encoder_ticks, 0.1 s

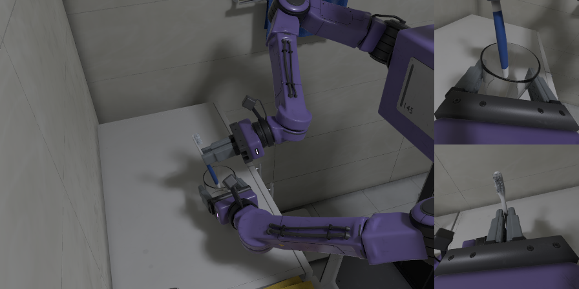R joints 113 28 56 111 -4 86 89, 632 -93 161, 96 -7 -27, -7 -100 0, 9. L joints 87 16 62 65 33 -42 75, 609 -95 52, 12 -96 -25, -99 -13 0, 79. Torso joints 681. Camera 777 572 746, -19 -75 -63, -96 28 -5
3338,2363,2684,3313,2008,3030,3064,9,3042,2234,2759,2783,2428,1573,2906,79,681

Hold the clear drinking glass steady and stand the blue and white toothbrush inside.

3302,2362,2693,3280,2050,2986,3060,0,3042,2234,2760,2783,2427,1574,2903,75,681
